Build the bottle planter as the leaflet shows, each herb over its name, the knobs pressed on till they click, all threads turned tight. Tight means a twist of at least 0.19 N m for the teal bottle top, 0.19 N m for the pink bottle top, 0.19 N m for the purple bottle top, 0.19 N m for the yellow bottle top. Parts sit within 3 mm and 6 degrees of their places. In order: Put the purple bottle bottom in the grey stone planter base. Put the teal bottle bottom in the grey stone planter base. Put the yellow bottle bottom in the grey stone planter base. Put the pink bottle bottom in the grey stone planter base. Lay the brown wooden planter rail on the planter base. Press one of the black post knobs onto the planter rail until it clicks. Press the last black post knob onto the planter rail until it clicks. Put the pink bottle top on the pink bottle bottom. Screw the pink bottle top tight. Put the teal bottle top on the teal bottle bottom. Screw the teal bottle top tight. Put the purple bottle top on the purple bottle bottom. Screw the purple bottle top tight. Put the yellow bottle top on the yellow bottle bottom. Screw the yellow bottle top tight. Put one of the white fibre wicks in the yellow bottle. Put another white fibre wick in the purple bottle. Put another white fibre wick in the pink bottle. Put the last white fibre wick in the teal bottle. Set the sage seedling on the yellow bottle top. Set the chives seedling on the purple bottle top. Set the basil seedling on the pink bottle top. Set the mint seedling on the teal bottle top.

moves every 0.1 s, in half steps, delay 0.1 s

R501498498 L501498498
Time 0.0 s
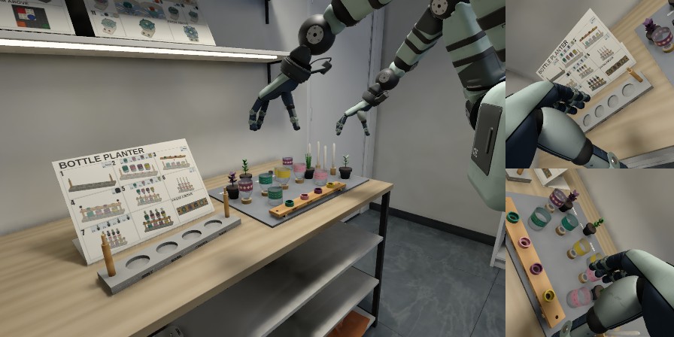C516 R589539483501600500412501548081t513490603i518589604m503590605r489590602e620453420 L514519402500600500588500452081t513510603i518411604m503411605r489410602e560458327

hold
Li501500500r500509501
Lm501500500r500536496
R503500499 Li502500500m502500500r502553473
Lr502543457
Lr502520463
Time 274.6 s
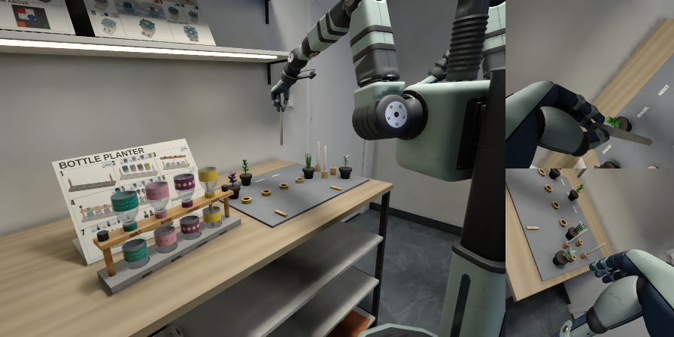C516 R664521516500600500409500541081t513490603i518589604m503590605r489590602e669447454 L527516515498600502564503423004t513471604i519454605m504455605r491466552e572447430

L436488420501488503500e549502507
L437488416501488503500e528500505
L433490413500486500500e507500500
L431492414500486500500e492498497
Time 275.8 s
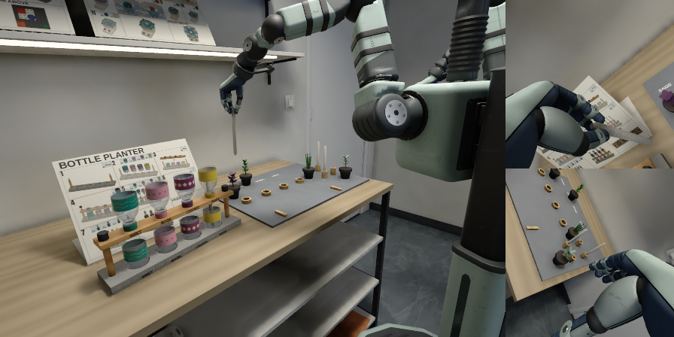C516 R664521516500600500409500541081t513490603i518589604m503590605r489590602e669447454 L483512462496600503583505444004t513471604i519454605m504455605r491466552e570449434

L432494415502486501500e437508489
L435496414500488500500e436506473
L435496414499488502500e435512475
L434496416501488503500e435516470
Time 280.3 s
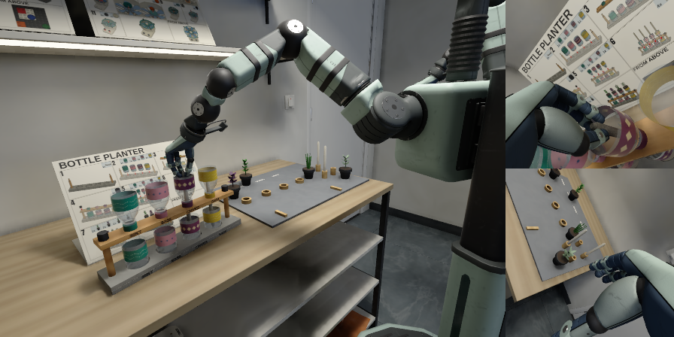C516 R664521515500600500409500541081t513490603i518589604m503590605r489590602e669447454 L450551423498600499593502463004t513471604i519454605m504455605r491466552e527468430

Lt500501500i500499500m500499500
hold
Li500499500m500499500
Lt500501500i500499500m500499500
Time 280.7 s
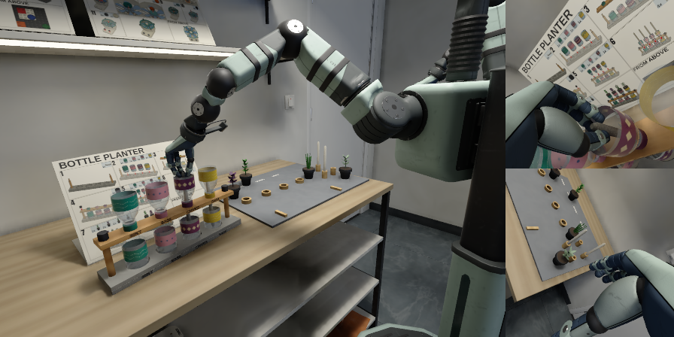C516 R664521515500600500409500541081t513490603i518589604m503590605r489590602e669447454 L450551423498600499593502463007t512473604i519452605m504454605r491466552e527468430

Lt500502500i500498500m500498500
Lt500504500i499496500m499496500
Lt500503500i500496500m500495500r500500501
L503496499t500501500i500496500m501495500r500500502
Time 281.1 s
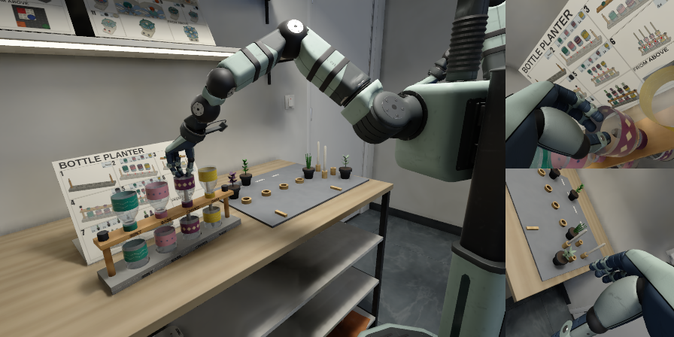C516 R664521515500600500409500541081t513490603i518589604m503590605r489590602e669447454 L450551423498600500593502463013t512476604i519449605m503451605r491466552e527468430

L504480498t500499500i501498500r500500502
L504460498m501498500r500500502
L503442499m501499500
L503440499e517484500
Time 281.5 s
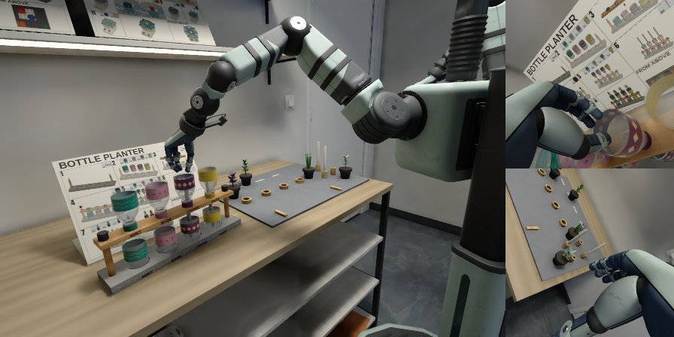C516 R663521516500600500409500541081t513490603i518589604m503590605r489590602e669447454 L450545423498600500593502463016t512475604i520447605m504447605r491466555e529466430

L504460498
L502486497
hold
hold
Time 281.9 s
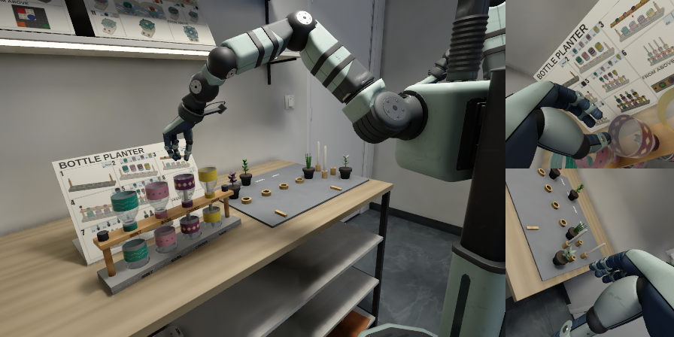C516 R664521516500600500409500542081t513490603i518589604m503590605r489590602e669447454 L450539422498600500593502463016t512475604i520447605m505447605r491466555e531464430

L503498499
hold
L504498501
hold
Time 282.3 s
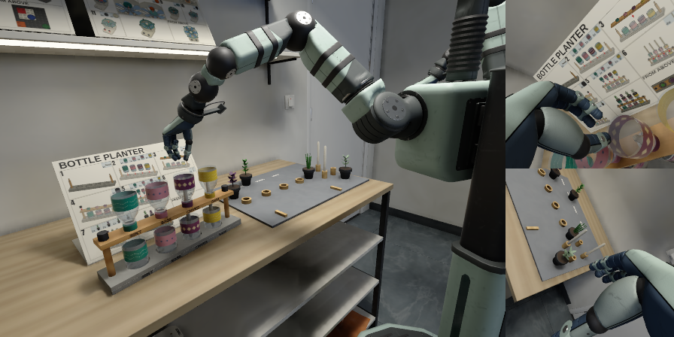C516 R664521515500600500409500541081t513490603i518589604m503590605r489590602e669447454 L450539423498600500593502463016t512475604i520447605m505447605r491466555e531464430

L503498499
hold
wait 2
Le504492483
Le508484471
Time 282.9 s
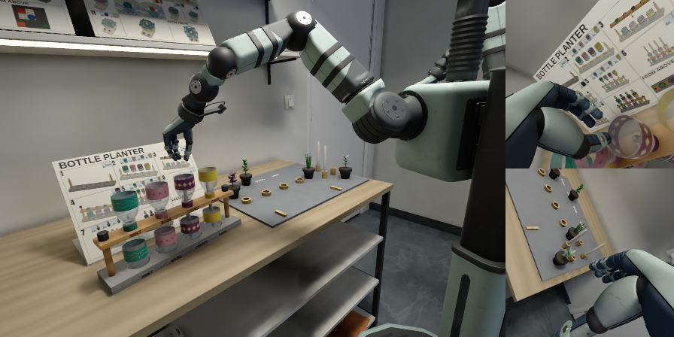C516 R664521516500600500409500542081t513490603i518589604m503590605r489590602e669447454 L450539423498600499593502463016t512475604i520447605m505447605r491466555e532464430

L513498509500502500500t500503500i500497500m500497500
L535498534500508500500t500506500i500493500m500493500
L553498561500512500500t500508500i500491500m500491500
L565500576500514500500
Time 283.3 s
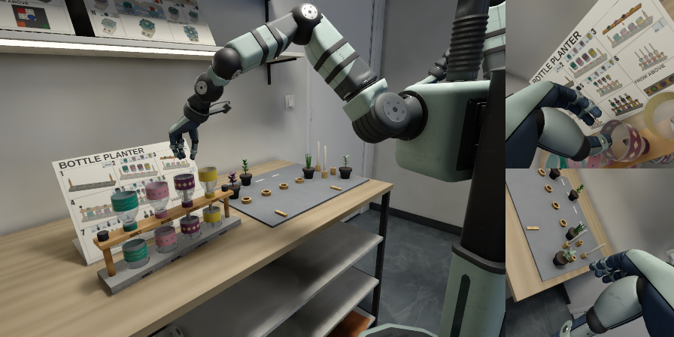C516 R663521515500600500409500542081t513490603i518589604m503590605r489590602e669447454 L454539428498600500591502459024t512479605i520442605m505442605r491466555e535461428

L570502579500514500500i500497500
L571502577501516498500
L571504577501516498500
L571506577501516498500
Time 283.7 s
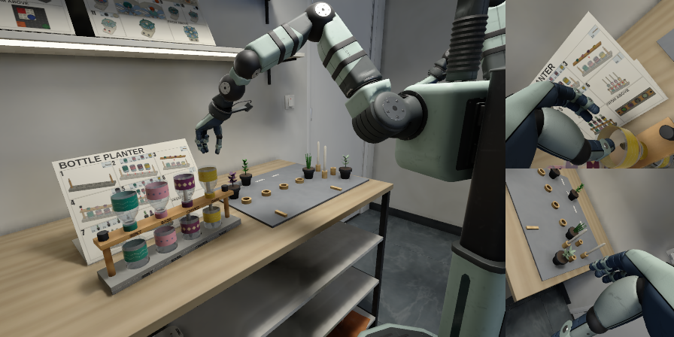C516 R664521516500600500409500542081t513490603i518589604m503590605r489590602e669447454 L471540447498600500586501448033t512483604i520438605m505437605r491466555e549457440

L570506579500514500500
L571504580500514500500
L571504580501516498500
L570506579501516498500
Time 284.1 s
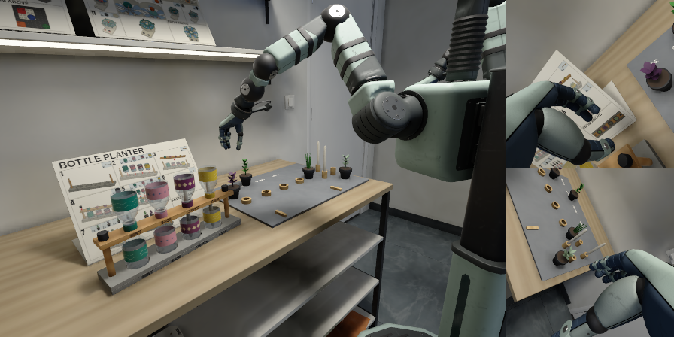C516 R664521516500600500409500542081t513490603i518589604m503590605r489590602e669447454 L484541463499600500580501440034t512483604i520438605m505437605r491466555e559457447

L569506576500516500500e553504522
L571506577500516500500
L568506578501514498500
L570508579501514498500
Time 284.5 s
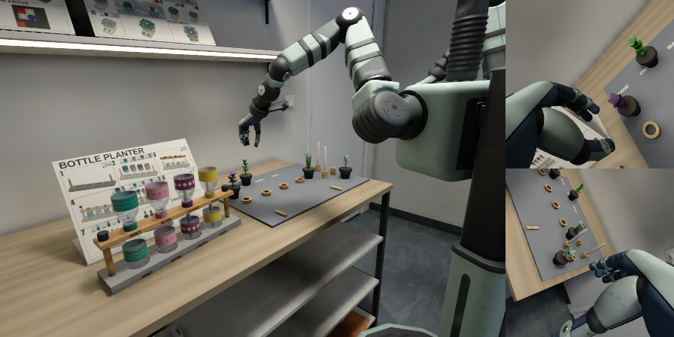C516 R664521515500600500409500542081t513490603i518589604m503590605r489590602e669447454 L501543482499600500572500430034t512483604i520438605m505437605r491466555e574459453

L568508578500516500500e543506508
L568508578500516500500e527494489
L566506577501514498500e514488483
L568508578501516498500e505490486
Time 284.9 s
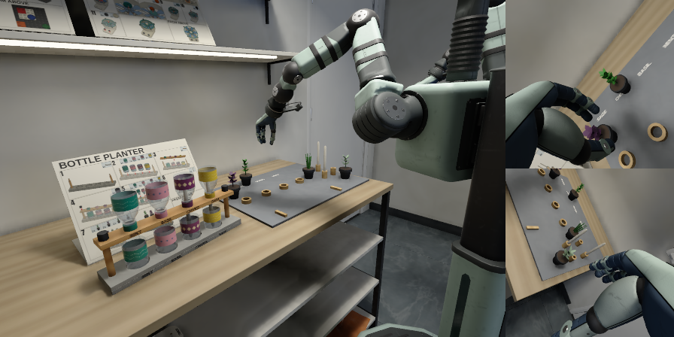C516 R664521516500600500409500541081t513490603i518589604m503590605r489590602e669447453 L516545499500600500563500423034t512483604i520438605m505437605r491466555e581458452

L568508578500516500500e495492489
L570508579502516501500e487494494
L568508578502514501500e483500503
L568508578500516500500e485508511
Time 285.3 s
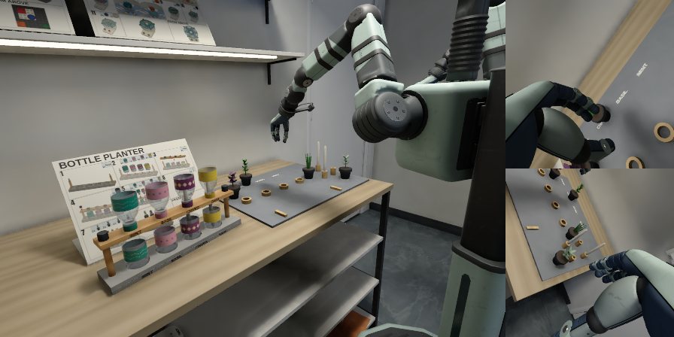C516 R664521516500600500409500541081t513490603i518589604m503590605r489590602e669447454 L531547517499600500554500416034t512483604i520438605m505437605r491466555e580457451

L566508577501516498500e490516522
L568510578501514498500e492522529
L568510578500514500500e493526532
L568510578500516500500e500532536
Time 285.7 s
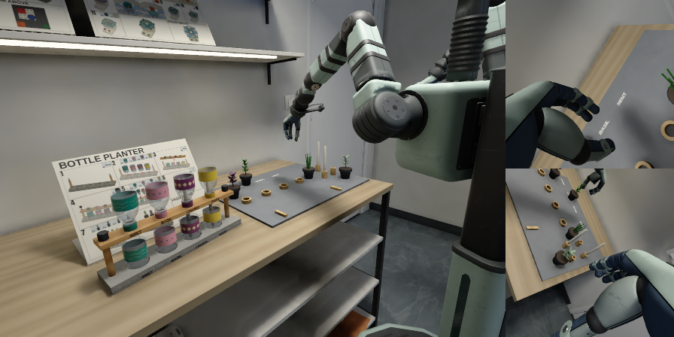C516 R664521516500600500409500542081t513490603i518589604m503590605r489590602e669447454 L544549532500600500545500411034t512483604i520438605m505437605r491466555e578460454

L568510578500516500500e497536539
L568510578500516500500e498540542
L566508577501516498500
L569510576503516499500
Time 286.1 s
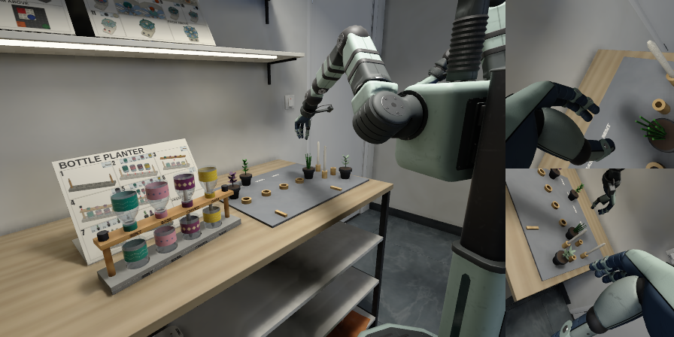C516 R664521516500600500409500541081t513490603i518589604m503590605r489590602e669447453 L559552549500600499534499406034t512483604i520438605m505437605r491466555e578467462

L569510576502514501500e507562546
L568510578500514500500
L561510573501514498500
L554508563503514499500
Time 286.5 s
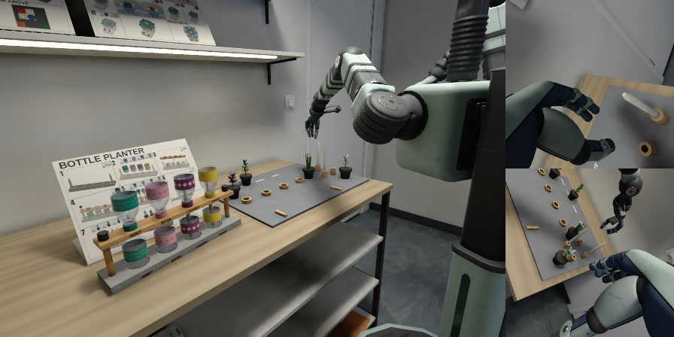C516 R664521516500600500409500542081t513490603i518589604m503590605r489590602e669447453 L575555568501600499523499403034t512483604i520438605m505437605r491466555e581484475

L542506545502510501500
L519500518
L503498502
hold
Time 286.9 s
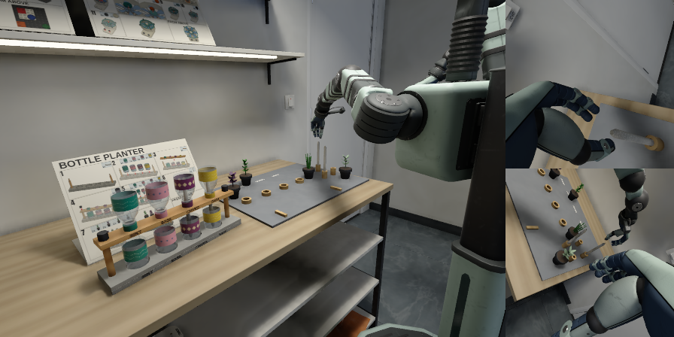C516 R664522516500600500409500542081t513490603i518589604m503590605r489590602e669447453 L581556575500600499518499402034t512483604i520438605m505437605r491466555e582492478

L498498496501500498500
L499504497t500496500i500503500m500503500
L502514497t500494500i500505500m500504500
L502524497500502500500i500505500m500504500
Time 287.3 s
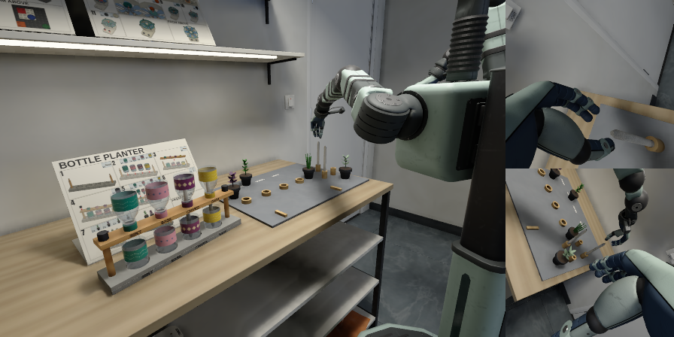C516 R664521516500600500409500541081t513490603i518589604m503590605r489590602e669447453 L581556575501600500518500402030t512482605i520439605m505439605r491466555e582493478

L501526496t500495500i500506500m500504500
L501526496t500496500i500505500m500504500
L501524496t500496500i500506500m500504500
L498518496t500496500i500506500m500504500
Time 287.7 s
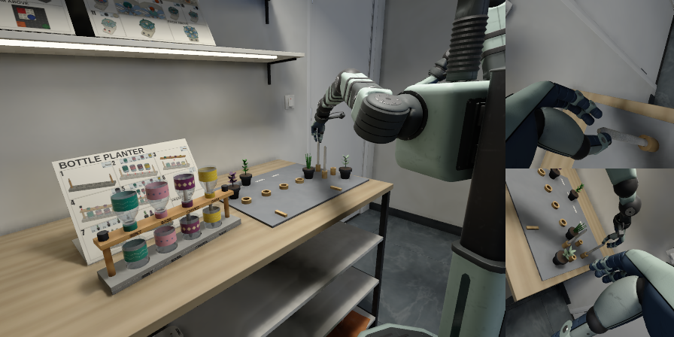C516 R664521516500600500409500541081t513490603i518589604m503590605r489590602e669447453 L582562575501600499517499402018t512476605i520446606m505444605r491466555e582495479

L497510498t500496500i500506500m500504500
L498506496t500496500i500506500m500504500
Lt500495500i500506500m500504500
Lt500495500i500506499m500504500
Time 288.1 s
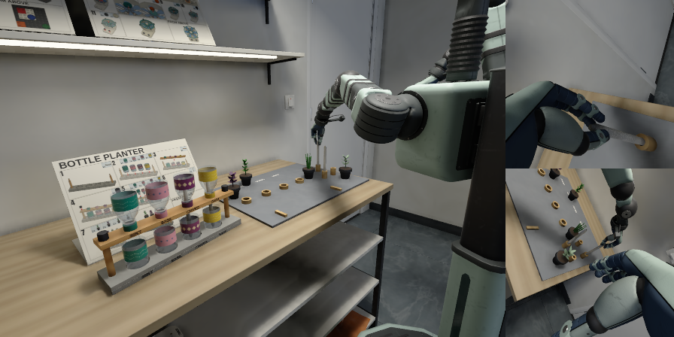C516 R664521516500600500409500541081t513490603i518589604m503590605r489590602e669447453 L582565575501600500517499402008t513471605i520453606m505449605r491466555e582497480

Lt500499500i500503500m500501500
Lt500496498i499502499m500502499
Lt501491497i499503498m500504498r500500498
Lt501489496i499504498m500505498
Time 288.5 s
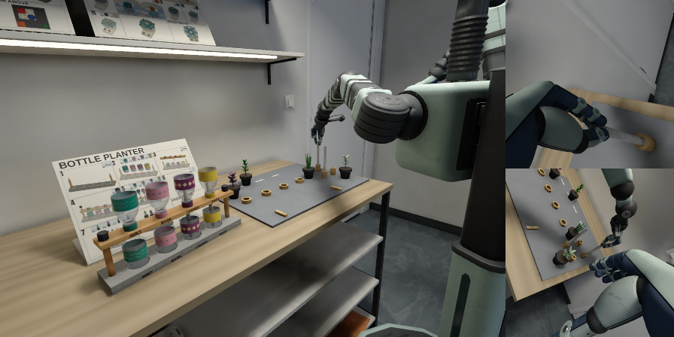C516 R664521516500600500409500541081t513490603i518589604m503590605r489590602e669447453 L582565575501600500517499402003t513469604i519458605m505449605r491466555e582497480

L496500495t500494498i500501499m500504498r500500498
L495500494t500494498i500501500m500505498r500500498
Lr500500498
Lr500500498
